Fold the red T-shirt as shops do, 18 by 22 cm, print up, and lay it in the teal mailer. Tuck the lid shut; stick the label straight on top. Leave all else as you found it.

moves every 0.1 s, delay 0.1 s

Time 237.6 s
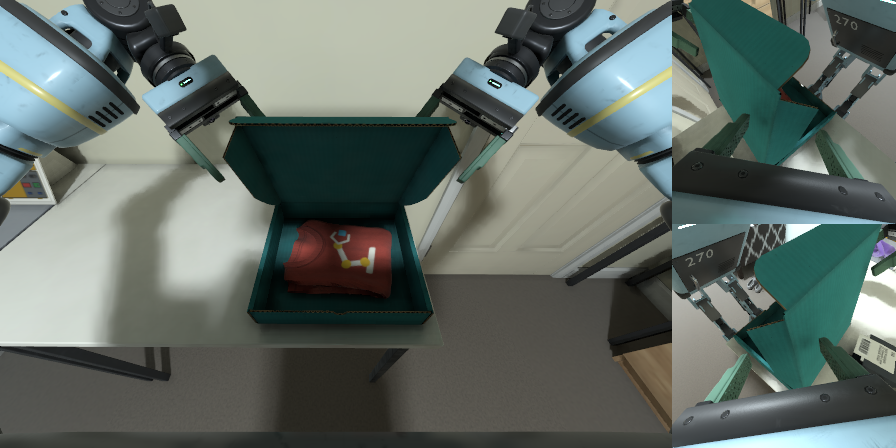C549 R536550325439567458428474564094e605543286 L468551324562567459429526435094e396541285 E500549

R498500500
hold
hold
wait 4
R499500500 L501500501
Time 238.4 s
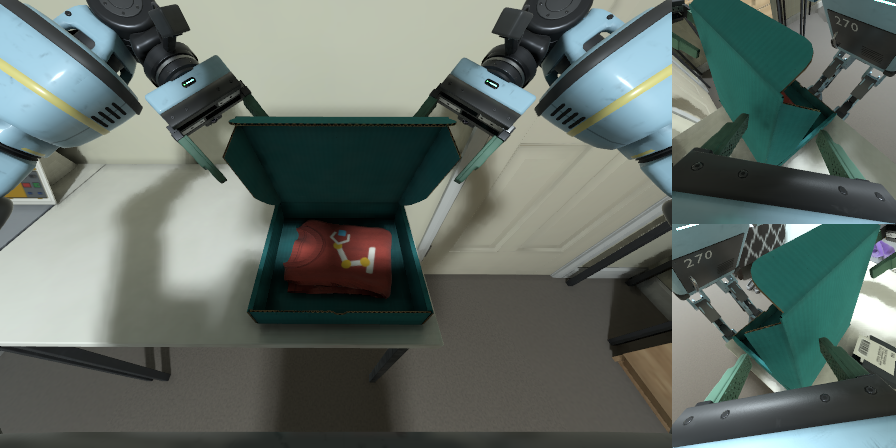C549 R536550325439567458428474564094e605542286 L469551324562566459429526435094e397541285 E500549

R498500500500500499500 L502500501e501495501
R497500499 L502499501
R496499498 L502499501
R495499498 L504500501500500501500
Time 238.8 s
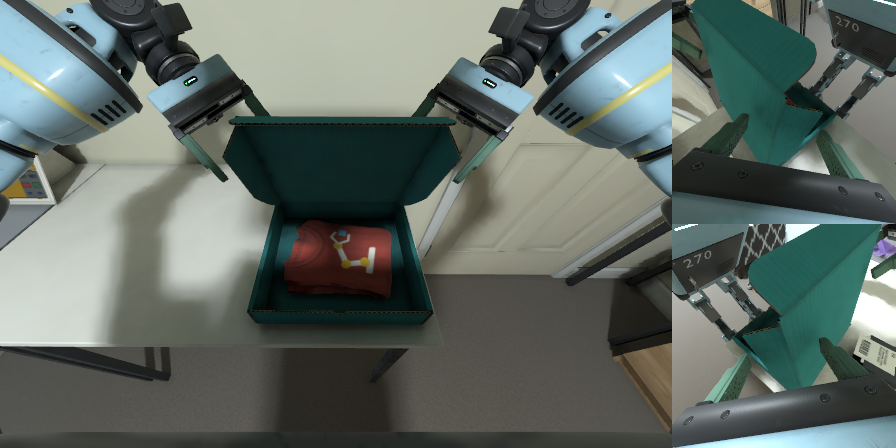C549 R535550325439567458428475564094e604542286 L469551325562566459429526434094e397540285 E500549

R495500498 L505500501
R495500499 L505500501
R494500499 L505500501
R494500499 L505500501
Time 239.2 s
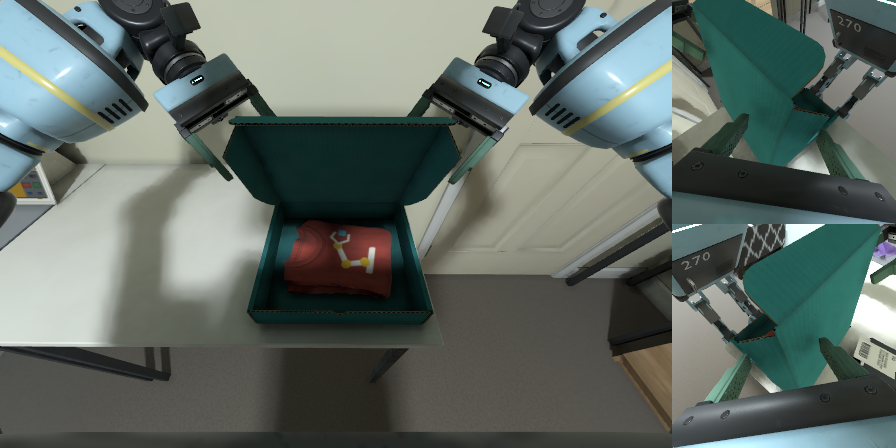C549 R532550324439567457427475564094e604542286 L471551325562567458429525435094e398540286 E500549

R495500498 L505500500
R496500499 L505500499
R496500499 L506501498
R496500499 L506501498
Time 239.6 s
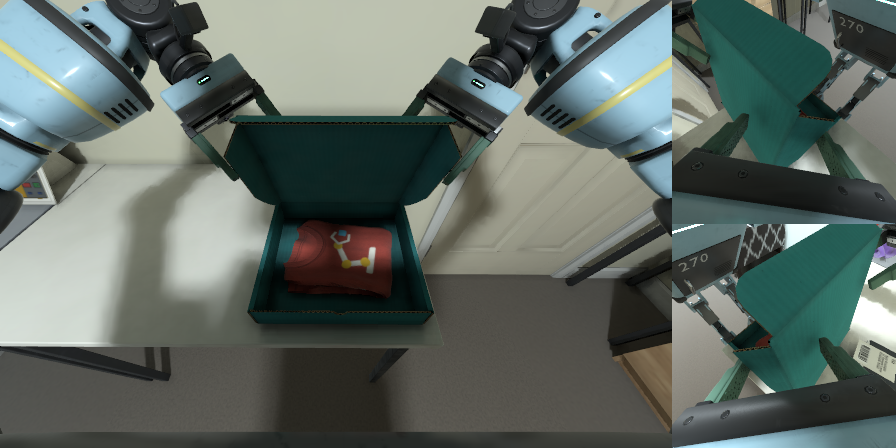C549 R530550324439567458428475564094e603542287 L474551325561567458429525434094e400540287 E500549

R497501499 L505501498
R497501499 L505501498
R496501499 L505501498
R495500499500500500497 L506501498
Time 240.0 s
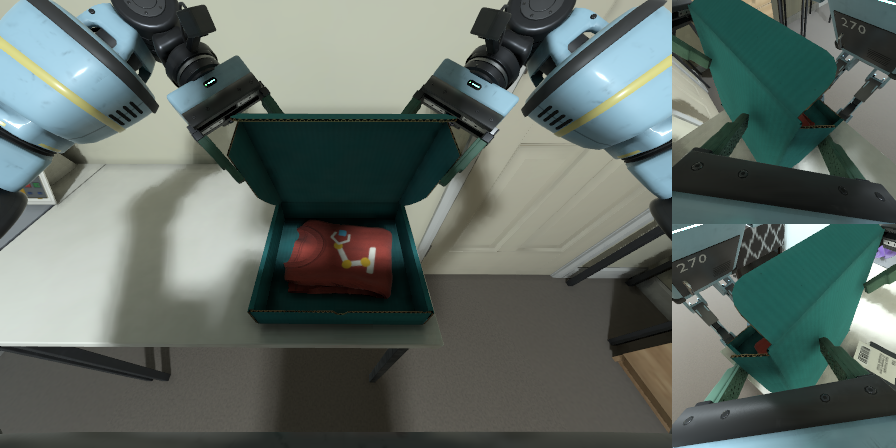C549 R529550323439567458428475564094e603542287 L476552324561567458429525435094e400540287 E500549

R494500499500499500508 L506500499
R494501499 L506500500
R494501498 L506500500
R494501498 L505500500
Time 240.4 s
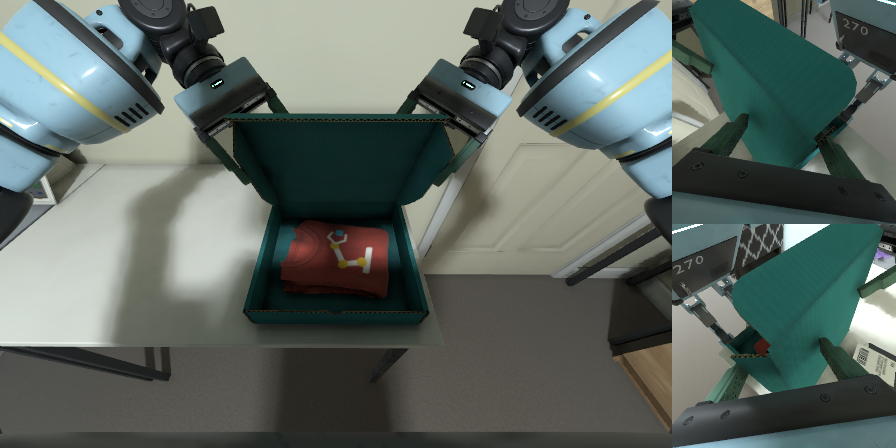C549 R527550323439567458428475565094e602542288 L478552324561567458429525434094e401541287 E500549

R494501498 L505500500
R494501499 L505500500
R495500499 L504500500
R496500499500499499490 L503500500
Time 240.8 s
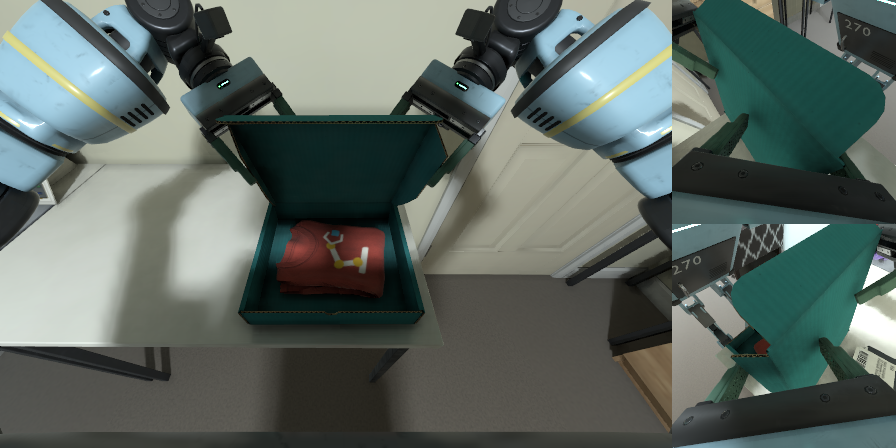C549 R525551323439567458428474564093e601543288 L480552323561567458429525435094e402541288 E500549

L503500500
R498501499499499499510
R500502497499497498504
hold
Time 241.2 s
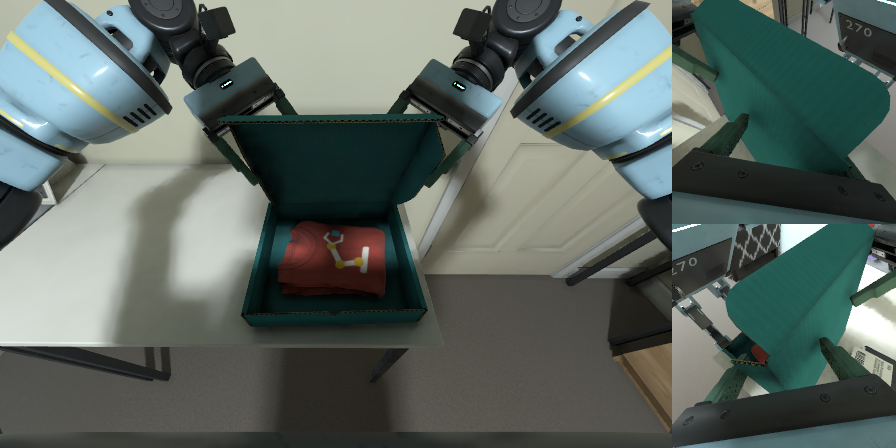C549 R524550323438567459429474565101e600543288 L481552323561567458429525434094e403541288 E500549

hold
R501501498
hold
R501501498499497499494
hold
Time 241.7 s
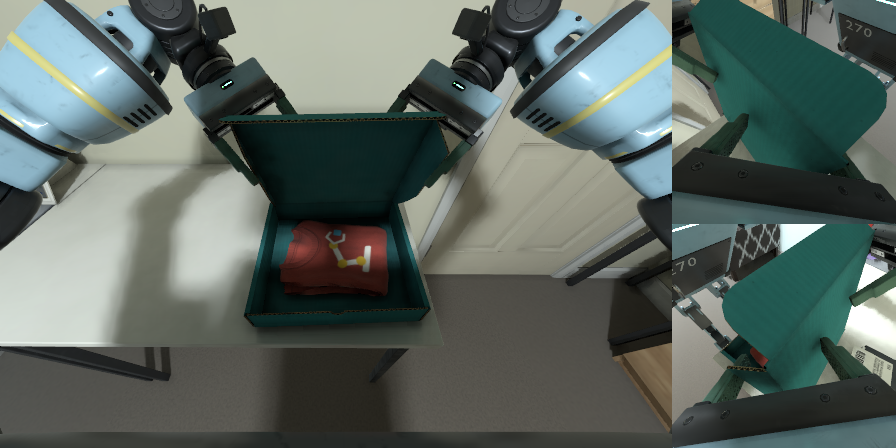C549 R524550323438567459429474566097e600543288 L481552323562567458429525434094e403541288 E500549

hold
hold
R500501497500496498514
hold
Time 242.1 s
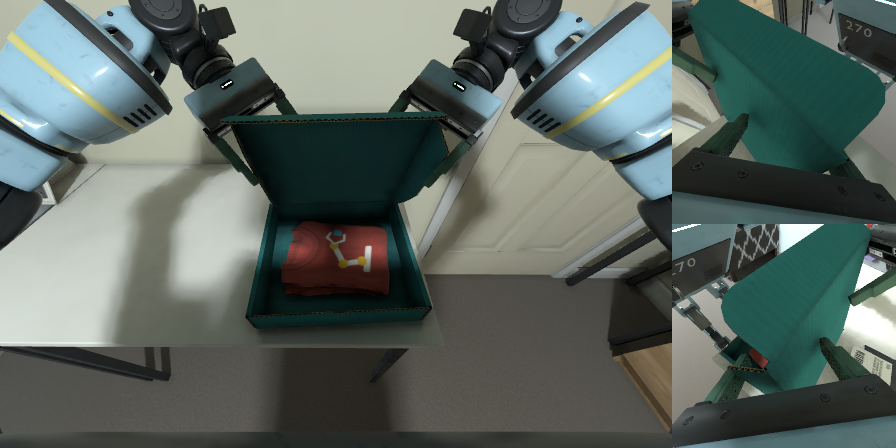C549 R524550323437566459430474566097e601543288 L481552323562567458429525434094e403541288 E500549

hold
hold
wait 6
R499500499
R498500499
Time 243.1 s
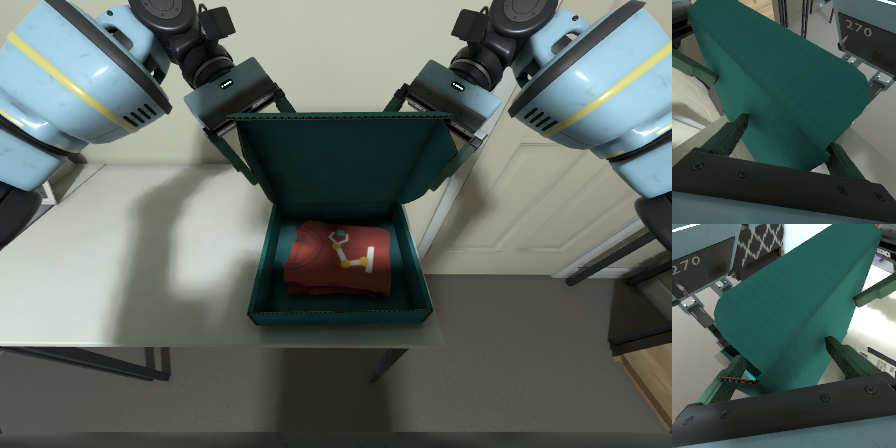C549 R524551323439567458428475564110e600543288 L481552323561567458429525435094e403541288 E500549

R497500499
R497501498e500497500
R496501498
R496501498
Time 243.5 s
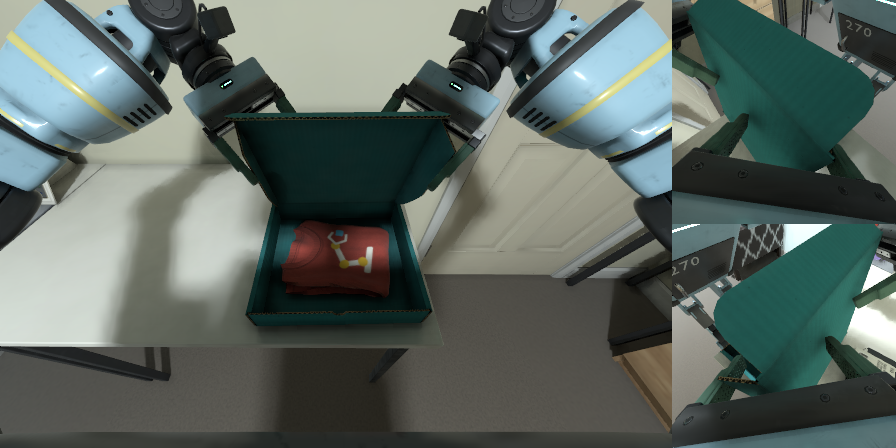C549 R523551322439567458428475564110e600542288 L481552323561567458429525435094e403541288 E500549

R496501498
R496501498
R496501498
R496501497
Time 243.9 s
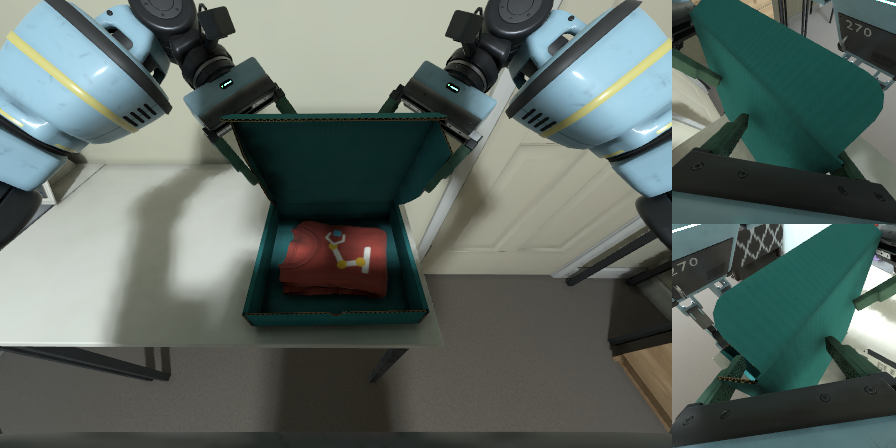C549 R522551322439567458428474564110e600542289 L481552323561567458429525435094e403541288 E500549

R496501497
R496501498
R496501498
R496501498
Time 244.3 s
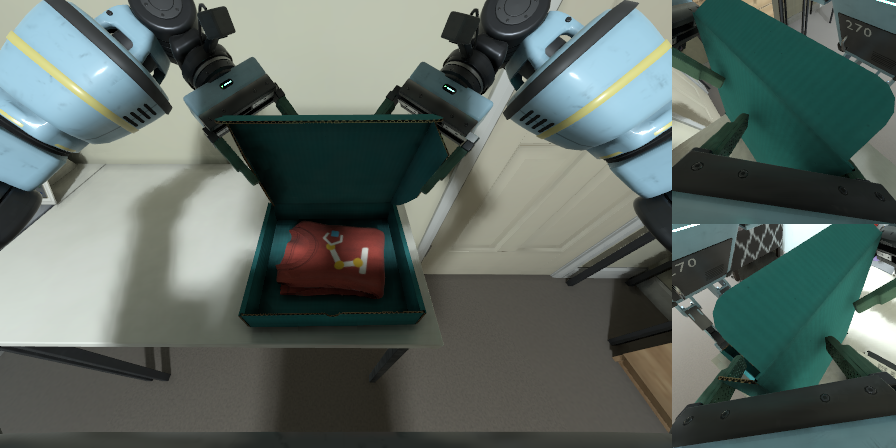C549 R520551321439567458428474564110e599542289 L481552323561567458429525434094e403541288 E500549

R496501498
R497501498
R498501498
hold
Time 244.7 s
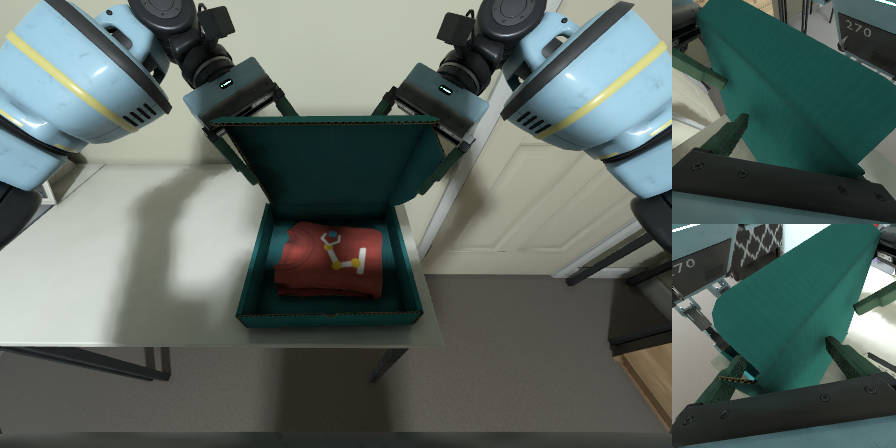C549 R519551321439567458428474564110e599543289 L481552323561567458429525435095e403541288 E500549

R499501499
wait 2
L500500501500500499496
L500500501500499499491
L499501501500497498500
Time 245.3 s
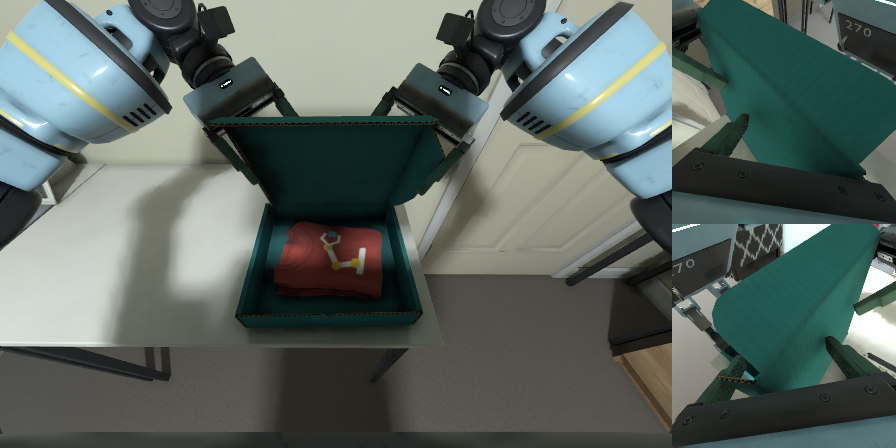C549 R519551321439567458428474564110e599543289 L481552323562567458429525435091e403541288 E500549

L499501501500496497492
L498500500499495496500
L498500501499495495491
L498500501499494495500
